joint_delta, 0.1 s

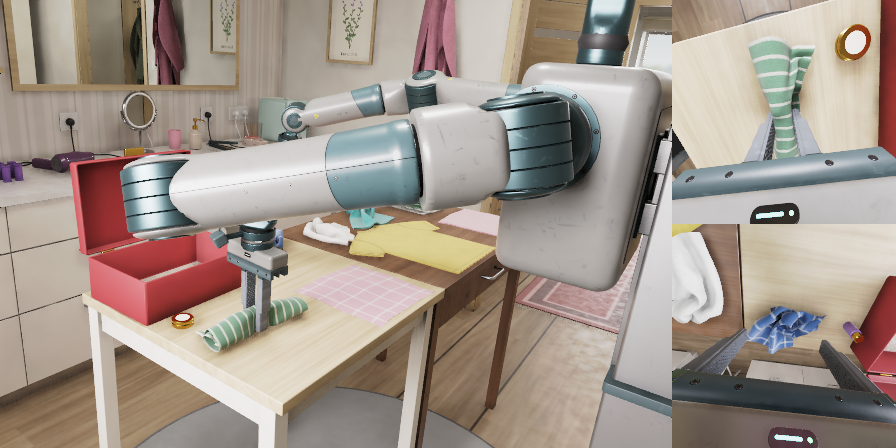R joints 94 18 -115 52 -80 62 -147, 846 -202 136, 24 0 -97, 0 100 0, 128. L joints 76 35 -98 104 74 -77 -23, 563 161 17, 1 -1 -100, 100 -8 1, 28. Torso joints 736. Base. Camera -111 859 534, 55 -78 -30, -80 -59 7

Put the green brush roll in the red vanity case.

L500501500500500500500498 B500500500
